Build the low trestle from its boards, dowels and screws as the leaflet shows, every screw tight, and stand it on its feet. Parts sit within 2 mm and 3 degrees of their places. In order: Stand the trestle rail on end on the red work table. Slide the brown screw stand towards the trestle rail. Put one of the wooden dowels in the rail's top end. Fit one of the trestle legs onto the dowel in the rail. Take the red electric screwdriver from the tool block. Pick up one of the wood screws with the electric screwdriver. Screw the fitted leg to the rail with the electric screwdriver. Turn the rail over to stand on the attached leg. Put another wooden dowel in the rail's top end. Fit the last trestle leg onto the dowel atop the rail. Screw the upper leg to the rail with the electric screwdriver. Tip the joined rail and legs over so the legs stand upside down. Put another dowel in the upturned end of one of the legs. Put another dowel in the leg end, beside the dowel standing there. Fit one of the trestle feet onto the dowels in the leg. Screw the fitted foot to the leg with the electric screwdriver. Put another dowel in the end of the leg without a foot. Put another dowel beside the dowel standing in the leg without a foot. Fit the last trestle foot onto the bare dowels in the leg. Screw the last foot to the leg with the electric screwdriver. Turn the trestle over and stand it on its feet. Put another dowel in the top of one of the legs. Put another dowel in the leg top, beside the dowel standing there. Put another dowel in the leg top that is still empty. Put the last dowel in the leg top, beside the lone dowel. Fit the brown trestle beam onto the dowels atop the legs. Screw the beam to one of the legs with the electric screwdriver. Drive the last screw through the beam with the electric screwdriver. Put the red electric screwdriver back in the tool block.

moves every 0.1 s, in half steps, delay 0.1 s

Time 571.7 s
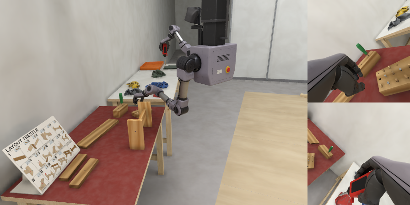C520 R517560795496599514401494514032t494520621i522563623m505571625r486578622l468566609e576562733 L448663697470595508579529446015t515468625i522438625m505438625r489460566l473462560e535648623

Rr502492499l503500500 L488554536487512475500
Rr502492499l503500500 L492540526491508480500
Rr502492499l503500500 L495526517493504486500
Rr502492499l503500500 L496514508
Rr502492499l503500500 L499504503499502498500
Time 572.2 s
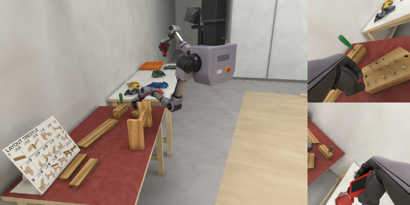C520 R517560795496599514401494514032t494520621i522563623m505571625r486578622l468566610e576562733 L446676704491600499577506437015t515468625i522438625m505438625r489460566l473462560e524644632

Rr502492499l503501500 L500500500
Rr502492499l503501500 L500500500
Rr502492499l503500500
Rr502492499l503500500
Rm500483494r502492499l503500500
Rr502492499l503500500
Rr502492499l503500500
Rr502492499l503500500 L501506502
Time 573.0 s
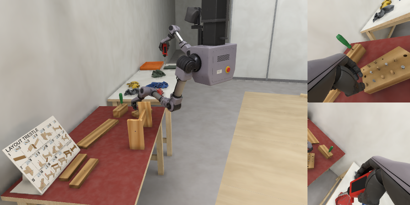C520 R517560795496599514401494514032t494520621i522563623m505571625r486578622l468566610e576562733 L446677705492600499577506436015t515468625i522438625m505438625r489460566l473462560e524644632

Rr503492499l503500500 L501518502
Rr503492499l503501500 L503528501
Rr503492499l503501500 L503530501
Rr503492499l503500500 L500524500
Rr503492499l503500500 L498518501
